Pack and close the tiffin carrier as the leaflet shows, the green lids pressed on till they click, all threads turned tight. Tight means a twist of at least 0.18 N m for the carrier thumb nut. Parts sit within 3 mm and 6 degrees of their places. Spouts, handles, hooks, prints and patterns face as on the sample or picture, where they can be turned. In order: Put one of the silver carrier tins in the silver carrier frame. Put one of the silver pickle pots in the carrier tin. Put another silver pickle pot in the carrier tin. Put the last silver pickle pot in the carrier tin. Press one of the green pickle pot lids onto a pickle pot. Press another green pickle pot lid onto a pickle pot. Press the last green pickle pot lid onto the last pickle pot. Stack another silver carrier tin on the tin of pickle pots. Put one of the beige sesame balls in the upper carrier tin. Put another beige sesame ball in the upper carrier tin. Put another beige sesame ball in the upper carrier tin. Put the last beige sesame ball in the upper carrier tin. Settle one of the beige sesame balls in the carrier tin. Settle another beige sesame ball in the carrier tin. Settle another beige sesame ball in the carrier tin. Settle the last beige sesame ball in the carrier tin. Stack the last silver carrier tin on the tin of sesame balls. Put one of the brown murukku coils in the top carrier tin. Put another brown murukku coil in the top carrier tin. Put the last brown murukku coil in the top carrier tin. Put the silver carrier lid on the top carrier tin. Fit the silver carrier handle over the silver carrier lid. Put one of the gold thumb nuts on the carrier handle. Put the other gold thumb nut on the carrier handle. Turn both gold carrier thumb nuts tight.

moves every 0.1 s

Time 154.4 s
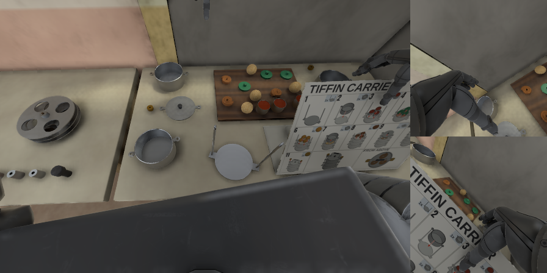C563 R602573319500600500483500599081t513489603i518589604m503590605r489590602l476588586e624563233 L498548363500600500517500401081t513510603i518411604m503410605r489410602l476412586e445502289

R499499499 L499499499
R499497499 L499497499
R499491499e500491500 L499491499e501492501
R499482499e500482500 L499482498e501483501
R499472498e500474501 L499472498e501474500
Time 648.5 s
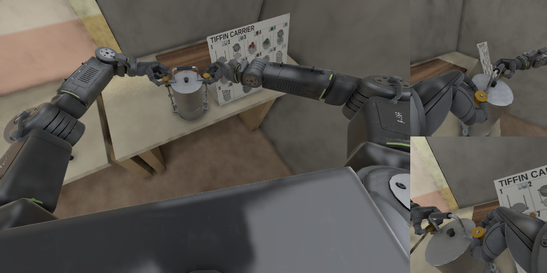C563 R499610369417555491489500599009t514524590i514554592m505536554r492534549l482534544e596570305 L463610365570554454445500417010t515478593i515448592m505464554r492466550l482467545e412578292

R500499500500508500500 Lt502474482m500499499r500499498l500499499
hold
hold
Rr499501499l500501499
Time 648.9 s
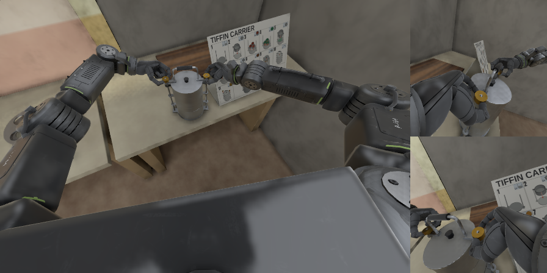C563 R499610369416555495494500600009t514524591i515554592m505537553r492535548l482535544e597575303 L463610365568555451442500419010t515478592i515447592m505463553r492465548l482466544e415577295

Lt502475483m500499499r500499499l500499499
hold
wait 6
Re498509498
Rt502513494i503485492 L499499498t500486493i503515492
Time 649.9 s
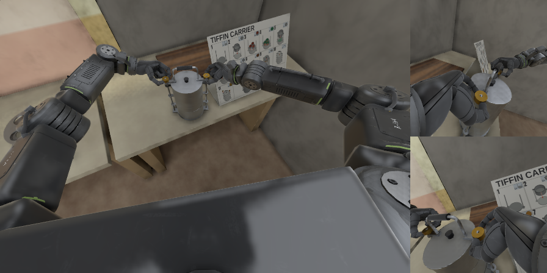C563 R499610369416554495494500600009t514524591i515554592m505537553r491535547l482535543e597575303 L463610365568555451442500419011t515478593i515447592m505462552r492465547l482465543e415577295

Rt500501500i500499500 L499498499t499500500i500501500
R500499500500497500500t500499500i500501500 L499499499500497500500t500501500i500499500
R499500500500491500500t500498500i500501500 L499499499500491500500t500502500i500498500e482503489
R500501501500487499500t500497499i500501499e495473514 L498499498500485500500t500502499i500498500
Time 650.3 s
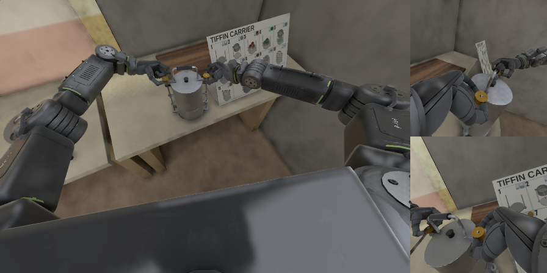C563 R499610369417554491489500599012t513522591i514556593m505537553r491535547l482535543e596575303 L463610365570555454445500416014t515481593i515446593m505462552r492465547l482465543e413577294

R501500502500485499500t500497500i500502499 L498499497500481500500t500502499i500497500
R502499503501484499500t500494500i499506499m500499504r500500502l500498502e492501506 L499499497500480499500t499505498i499493499m500501504r500501502l500501501
R501497502500481500500t500494500i499505499m500499506r500499503l500499502 L500499497500478499500t499504498i499494499m500502506r500501505l500502504
R500497500500478501500m500499506r500499506l501498505 L500500496500476499500t499501498i499496499m500501507l500501504
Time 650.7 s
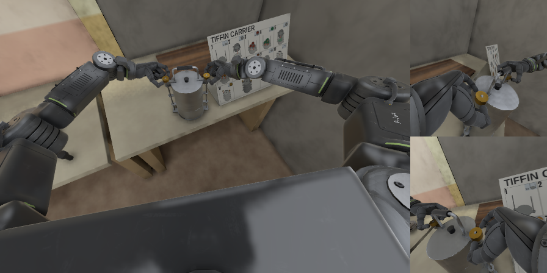C563 R500610370420556477472501596021t513515591i514561592m505536557r491535549l481534544e595572305 L463610366578555470464500407021t514485591i514439592m505463557r492466550l482466545e403579286

R499497499500476502500t500500499m500500505l500499503 L500499496500475500500t500498499m500500506
R499497498501475502500t500503500m500500504l501498503 L500499496500474500500m500500504r500500502l500500501
R499498498501475502500i500499500r500500502l501499502 L500499497500474500500t500498500l500500501e476484484
R499498499501476501500r500500502 L500498497501474499500r500501503l501501503
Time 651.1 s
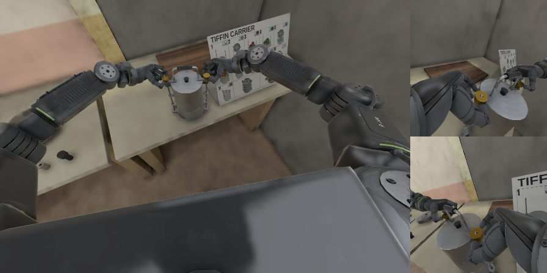C563 R500610369428555457449500586019t513517590i514561591m505536562r491534553l482532548e589578307 L463610366583556492491499400019t514483591i514439591m505464562r492466553l482466547e394578279

R499499499500478501500 L501499497501477499500m500500501
R499498499500480500500r500500502l500500501 L500499497501481499500l500500501e488464500
R500499499500482500500 L501498497501484499500l500500501
R500499499500483500500 L501497497
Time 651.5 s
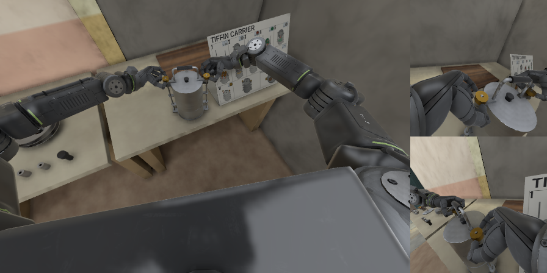C563 R500610369439554443432500573018t513518591i514561591m505536562r491534555l482532549e580580312 L463610366582556510512500401019t514483591i514439591m505464562r492467555l482467550e389568278

R500499499500483500500l500501501 L502497497500494498500e499492501
R499498499500487500500 Lt500499500
hold
R500499498501496500500
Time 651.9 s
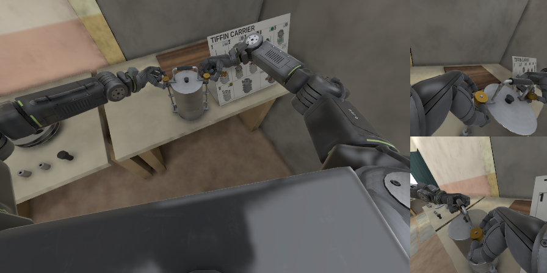C563 R500610368446554435423500564018t513518591i514561591m505536562r491534556l482533550e573578315 L463610366583554513515500401019t514482591i514439591m505464562r492467555l482467550e389566278

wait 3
R500499499
hold
hold
L502500499
hold
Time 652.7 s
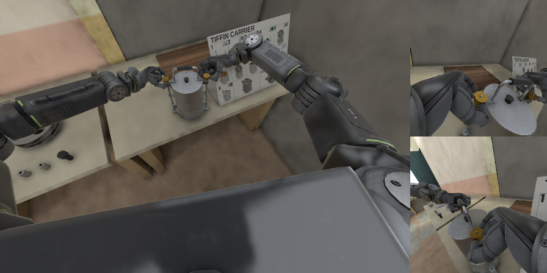C563 R500610368447555435422500563018t513518591i514561591m505536562r491534556l482533550e572578315 L463610366583554513515500401018t514482591i514439591m505464562r492467555l482467550e389566278

hold
hold
R500499497500501500500t501502500i500499500 L502499498t500501500i500502500
R499499496t501505500i500495500 L503499498500501501500i501505500
hold
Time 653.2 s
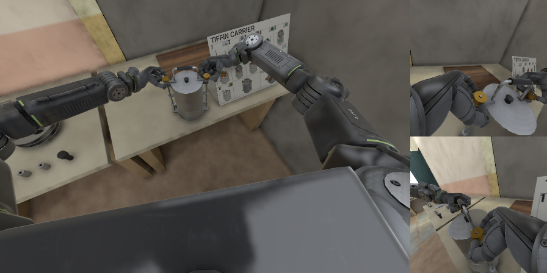C563 R500610368447555435423500564014t514520591i514558591m505536562r491534556l482533550e572578315 L463610366583555512515500401018t514483591i514442592m505464562r492467555l482467550e389566278

R500500497500502500500i501495500 L503500499i501505500
R500500497500505500500t500498500i501495500 L502500500500504501500i500505500e503514499
R500500498500510500500t500502499i501496499 L502500499500509500500i500505500e505528496
R500499498500514500500t501512495i502488494m500500498r500500498l500500498e523501491 L501500498500515500500i500505500
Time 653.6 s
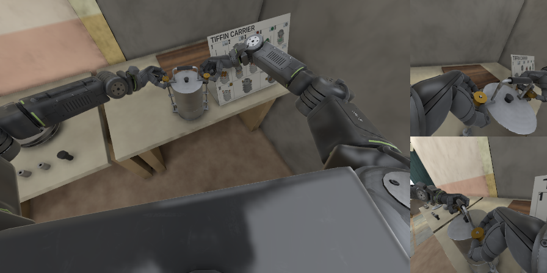C563 R500610368443555439427500568012t514521590i515555592m505536562r491534556l482533550e575579314 L464610366583556508511499401015t514483591i515447592m505464562r492467555l482467550e390568278

R501499497500518500500t503523489i504481487m500500497 L501499497500519499500t500499500i501505500
R501499497500521500500t504525488i505479485r500500497l501500498 L501498498501523499500i501505500
R501499498500524500500t504525487i505477484m500500497l501500498 L501498498501525499500t500494498i501505497
R501499498500525500500t504525486m500500497r500500498 L502498498501526499500t501484494i503514491m500500498r500500498l500500498
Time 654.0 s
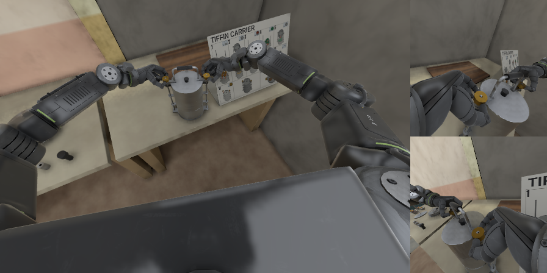C563 R500610368432555452443500582010t513523590i515554591m505536558r492534553l482533548e584579309 L464610366583555489488499401013t515482591i515449592m505464562r492467555l482467550e394578278

R501499498500525500500r500500498l501500498 L502498498501525499500t502475489i505521484m500500497
R501499498500525501500m500500497r500500498l500500498 L502498499501525499500t502474487i506523483r500500497l501500498
R500499498500525501500 L501498499501525499500t502474486i506524483m500500497l501500498
R500500499500525500500m500500498r500500498l500500498 L501498499500525499500m500500497r500500498
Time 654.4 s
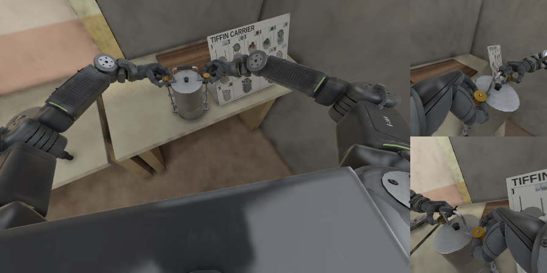C563 R500610369422555472467501594009t513523590i515554592m506536555r492534551l482533546e593576306 L464610365578555469463500407010t515479592i515448591m505464559r492467553l483467548e402581284

R501500500500523500500 L501498499500523500500t502475485r500500498l500500498
R499500497500519501500m500501498r500500498l500501498 L501498500500521500500m500500497r500500498l500500498
R499499497500516502500e505495498 L501498499500518500500
R499499498500511502500 L500498499500513500500i506525482m500500497r500500498l500500498
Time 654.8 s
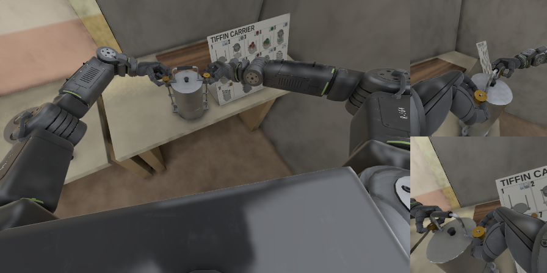C563 R499610369417555488486501599009t513525589i515555592m506537553r492534549l482534544e596567306 L464610365570554453444500417010t517479593i515448591m505464555r492467550l483467545e413579293

Rt505523487i505476482r500501499l500501499
R500499500501504500500
Lt500475483m500499499r499499498l500499499
hold
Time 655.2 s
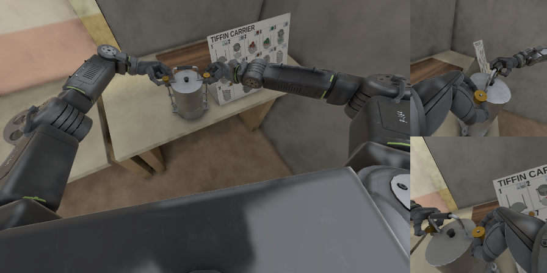C563 R499609368416554491490500599009t512525590i515555592m506537553r492535548l482535543e597569304 L463610365568554450440500420010t517479593i515448591m505463553r492466548l482467544e417577295

Rr500501499
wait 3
L500497498
L499496498
hold
L500496497
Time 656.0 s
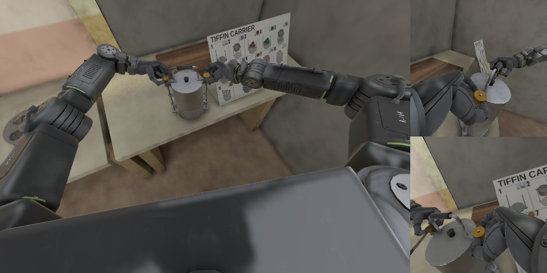C563 R499609368416554492490500600009t513524590i515555592m506537553r492536547l482535543e597570304 L463610365567554450440500420010t516478593i515448592m505463553r491466548l482466544e417577295

hold
hold
Rt507523488
Rt506522489i505476483 L500497497t500476483i505525484r500499500
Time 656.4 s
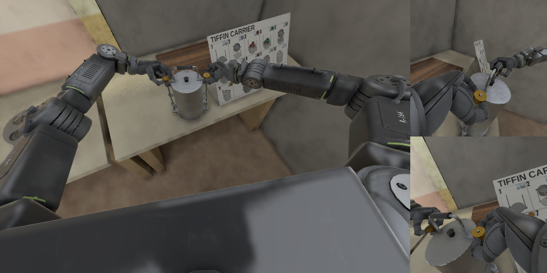C563 R500609368416554492490500600009t513524590i515555592m506537553r492536547l482535543e597570304 L463610364567554450440499420010t516478593i515447592m505463553r491466548l482466544e416577295

Rt503511495i502487493 Lt500487494i503513494
Rt499500500i500499500 Lt501500500i500501500r500501500
R498499498500498500500t500499500i500501500 L500497498501498500500t500501500i499500500r500501500
R498500498500494500500t500499500i500501500e491469514 L500497497501495500500t500502499i498500499
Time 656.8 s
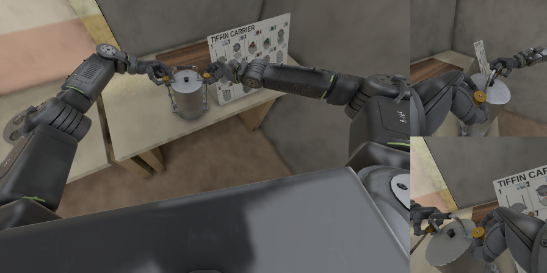C563 R499609368416554491489500599011t512523590i515557593m506537553r492536547l482535543e597569304 L463609365568554450441500419013t515480593i514445593m505463553r492466548l482466544e416577295

R494501499500491500500t500498500i500501500 L499498497501492501500t500502499i499499499
R499500501500488500500t500496500i500502500e465418531 L498499498500488501500t500503499i500498499
R504498504501484499500t500494500i499505499m500499504r500498502l500498502e455418530 L497500498500484500500t499506499i499493499m500501504r500500502l500501503e471506480
R506497504501480499500i499504499m500499506r500499505l500498504e451434525 L497500497500480500500t499503498m500501506r500499504
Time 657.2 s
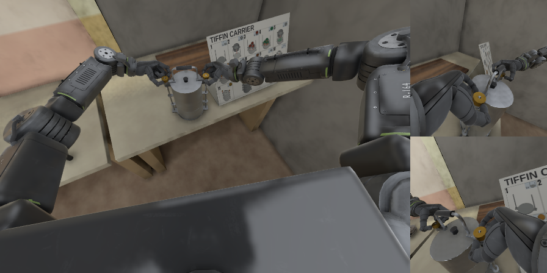C563 R498610369417553480476499597018t512518590i514560592m506537554r492534548l482534544e589551312 L463609365573555459452499412020t515484592i514441592m505463555r492466549l482467545e409579290

R506496502500476498500t501499500i499502499m500500508l500499503e455458519 L497500496500478499500t499500498i500496499m500501506r500500504
R505497500499473498500m500500506r500500503l501500502e458479516 L499499496500476500500t499497499i500499500m500500505r500501503l500500504
R504499498499472498500m500500505r500500502l501500501e464497514 L500499497500476500500i500501500r500501503
R502500499500472498500l500500501e469510512 L501499497500476500500m500500502r500500502
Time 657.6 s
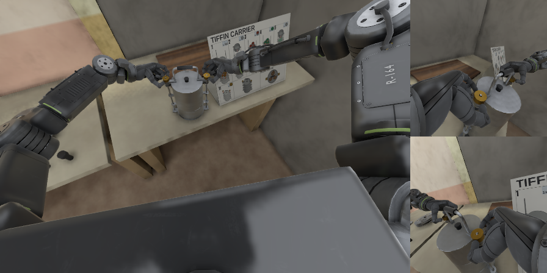C563 R500609369426554459451499587018t513518590i514561592m506536562r492534552l482533547e578541318 L463610365580555478475499403019t514482591i514439591m505464561r492467553l482467549e399580282

R500500499500473499500r500500502l500500501 L500499497501476499500
R499500499500474499500l500500501e473525510 L500499497501476499500m500500501r500500501
R499500499500476499500r500500502l500500501 L500499497501475500500r500500501
R500500498500480499500l500500501 L500499497500476500500e485464499
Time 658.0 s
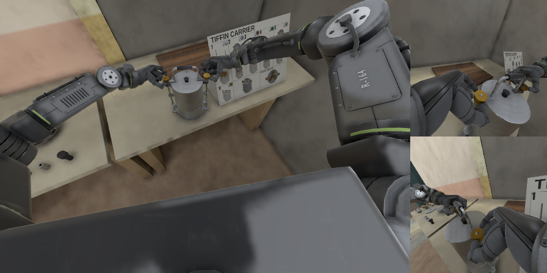C563 R500609368441555441429500571018t513518590i514561592m506536562r492534554l482533548e570547321 L463610366583556500500499400018t514482591i514439591m505464562r492467555l482467550e392576277

R501500498500486500500l500500501e482520505 L502498496500480499500r500499501
Rr500500501l500500501 L503497496501483498500
R500499498500497500500l500500501 L503497496501489498500e498504496
L501497498
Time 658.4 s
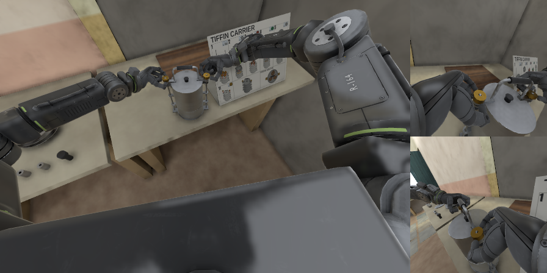C563 R500609368446555436423500564018t513519590i514561592m506536562r492534555l482533549e566551322 L463610365582555514517500402018t513482591i514439591m505464562r492466555l482467550e389570276

R500499498l501500501
hold
L501499499500499500500
hold
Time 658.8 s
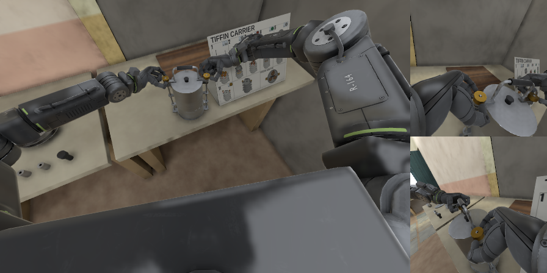C563 R500610368447555436423500564018t513519590i514561592m506536562r492534556l482533550e566551322 L463609366582555516519500402018t513482591i514439591m505464562r492466555l482467550e389571276

hold
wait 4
L501500499
L501501499
hold
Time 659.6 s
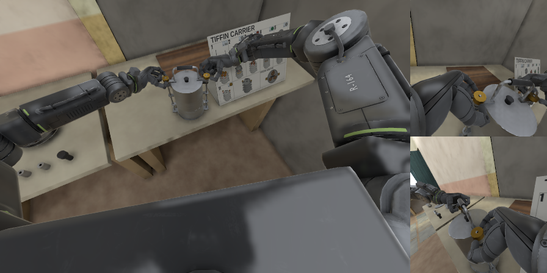C563 R500609368447555436423500564018t513519590i514561592m506536562r492534556l483533550e566551322 L463610366582555516520500402018t513482591i514439591m505464562r492466555l482467550e389571276

hold
hold
hold
R500499498t501504501i501495500 L501499499t501495500i501505500
R499499498500501500500e502504500 L502499499500501500500
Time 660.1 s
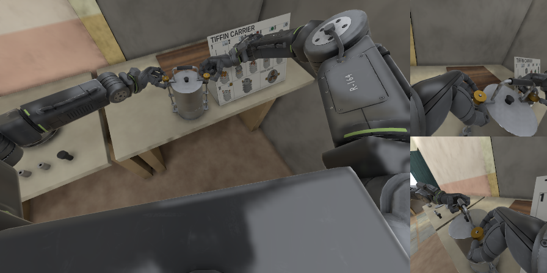C563 R500609368447555436423500564015t514520590i514559592m506536562r492534556l483533550e566551322 L463610366582555516520500402015t514480591i514442591m505464562r492466555l482467550e389571276

R499499497t501504500i501495500e503506499 Li501505500e502496504
Rt501500500i500495500e505505498 L504500498500502500500t500501499i500505500
R500500498500505500500t500503499i500495498 L507501497500507499500i500505500e505475514
R500500498500509500500t501513495i502486493m500500498r500500498l500500498e517500496 L502501500500509501500t501491496i501508496m500500499r500500499e506471516
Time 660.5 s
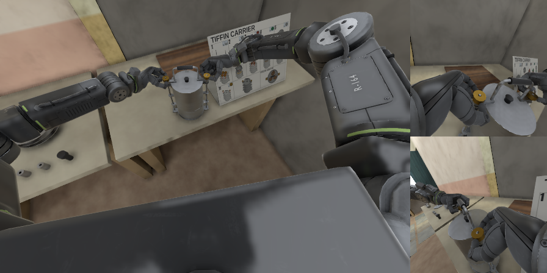C563 R500610368445555437425500566013t514520591i514555592m506536562r492534556l483533550e568551321 L464610365583554513515499401014t514481590i514445592m505464560r492466555l482467550e389569277

R501499497500514500500t503523489i505480487m500500497 L501500501500512501500t502481492i503516490m500500498r500500497l501500498e506487511
R501499497500518501500t504525487i505479486r500500497e529498492 L500499501500515501500t503474487i505522484m500500498
R501499498500521500500t504526487i505477485m500500497l500500498e533499489 L500498501501520500500i503520486m500500497
R500499498500523500500m500500497r500500498 L500496500501524499500t502473486i500520487r500500498l500500498
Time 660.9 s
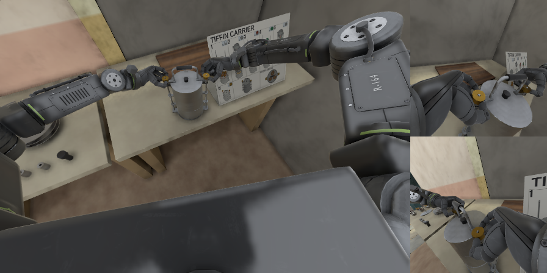C563 R500609368434554448438500578010t513523589i515555592m506536559r492534553l482533547e576550319 L464610366583556499500499400010t516479591i516449590m505463557r492466553l482467548e391569279

R500499499500524500500i506476483r500500498l500500498 L499497500501525498500m500500498r500500498
R500499499500525500500m500500497r500500498l500501498 L499498500501525498500t502473484m500500498r500500498l500500498
R500499499500525500500 L499498500501526499500m500500498r500500498l501499498
R500499499500525500500m500500497r500500498l500501498 L499498499500526499500t501475483i504520488m500500498r500500498
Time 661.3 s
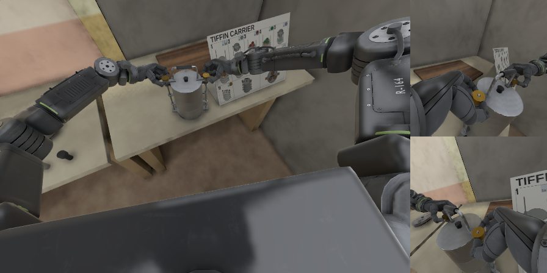C563 R499609368423554466460500591009t512524589i514555593m506537555r492534551l482534545e585550315 L464610366580555478474500403010t517478592i515448590m505463555r492466550l482466545e397577282

R500500499500525500500 L499498499500526499500t500479487i503516491m500500498r500500498l500499498
R500500499500526500500 L500498499500526499500t499484490i503512494m500500498r500500498
R500500500500525500500t506524488i506476481m500501499r499501498l500501499 L500498499500525499500t498488493i502510496m500499498r500499498l500500498
R501500500500519500500 L500498499500519500500t499486492i501513494l500499499
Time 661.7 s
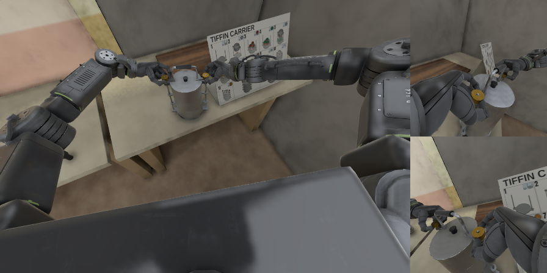C563 R499609368417554486484500599009t512524589i514555593m506537553r492534549l482535544e592555311 L463610365573554458450500413009t516476591i518447591m505463552r492466548l482466543e407578290

R502500501500512500500 Lt499484490i499516492
Lt500481488i501518490r499499499
Lt501478486i502520488
Rt507524488r500501499 Lt501476485i502522486
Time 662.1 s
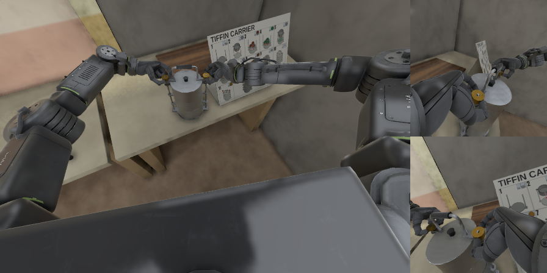C563 R499609368417555492490501600010t512524589i515555593m506537553r491535548l482535543e595558309 L464610365570554453444500417010t515476591i515447591m505462552r491465547l482465543e413576294

Lt502475483i504523485r500499500
Rt506519491i505479485 Lt502478488i504519489
Rt502508497i501491495 L499499499t500491496i501508497
Rt500499500i500501500r500499501 Lt500501500i501500500r500501500
R501499501 L499499499t500501499i500499500
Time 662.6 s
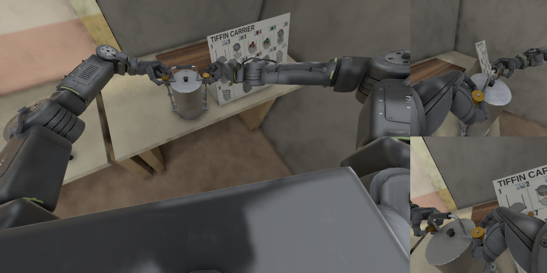C563 R499609369417555492491500600011t512523590i514556593m506537553r491535548l482535543e595559309 L463609365569555453444500417012t515478593i515446591m505462552r492465547l482465543e413576294

Rt499498500i500502500 Lt500502499i500498500
Rt499498500i500502500 Lt500502499i500498500
Rt499495499i499506499m500500501l500500501 Lt499504499i499495500m500500501r500500501l500500501
Rt501494500m500499505r500500503l500498502 Lt498504498i499495500m500501505r500501503l500502502
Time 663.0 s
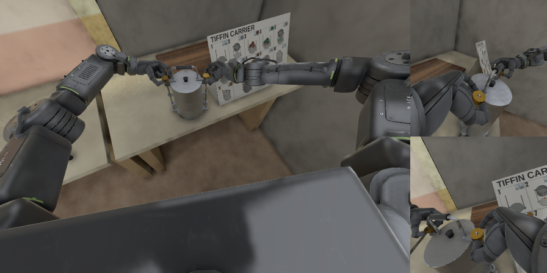C563 R500609369416554493491500600017t511519590i514559593m506537553r491535548l482535544e595559308 L463609365569555453444500417017t515482592i515442591m505462553r492465548l482465543e413576294

Rt502494500i499503498m500500505r500499503l501497503 Lm500502506l500501502
Rt502498501m500500505l500498504 L500499498t499500499m500501507r500501506l500502504
Rt502502501m500500505r500498503l500500503 Lm500500505
R500500499501494500500l500500503 L499499498500494500500m500499504l500500502
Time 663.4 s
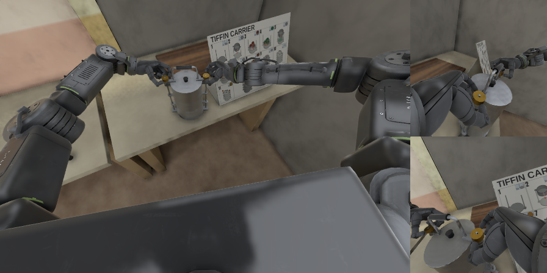C563 R499609369416554492491500600020t513516591i514561591m506537560r492533552l482533548e595559308 L463609365569555453444500417019t514483590i514439591m505464560r492467554l482467547e413576293

R500500500501488500500r500500502 L499499498500488500500m500500502r500500502l501500501e479503486
R500499500500481500500 L499499498500481500500t500499500m500500502l501500501
R500498501500477500500m500500501r500500501l501500501 L499499497500477500500m500500502r500500501
R501498501500475500500r500500501 L499500496500475500500l500500501
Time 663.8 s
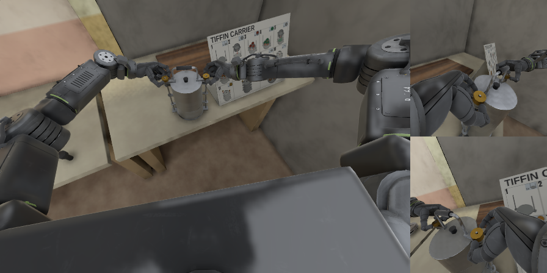C563 R499610369419554477473500596019t514518591i514561591m506537562r492533554l482533549e592553311 L463610365576555466460499408018t514482590i514439591m505464562r492467555l482467548e405578288

R501498501500474500500r500500501 L499499496501474499500l500500502
R501498500500474499500r500501501 L500499496501474499500
R501499500500473499500 L500499497501473499500e474487481
R500499500500473499500e468508515 L501499497500473500500
